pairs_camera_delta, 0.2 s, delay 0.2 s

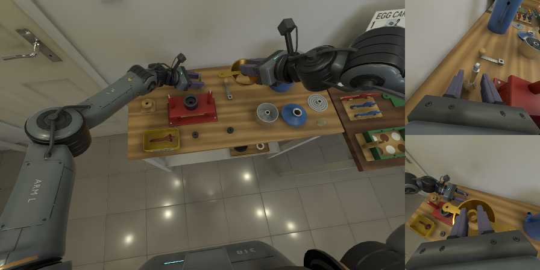R 141 -213 496, -47 -37 80, 79 -58 19, 23. L -17 -253 740, 76 -13 63, 39 88 -29, 40. Base. Camera 1490, 0 -31 -95

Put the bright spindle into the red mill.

R: position x=+0 y=+0 z=+0 rotation rx=+0.0 ry=-0.1 rz=+0.0 grip=-23 | L: position x=+0 y=+0 z=+0 grip=-40 | base forward=+0 left=+0 turn_left=+0.0
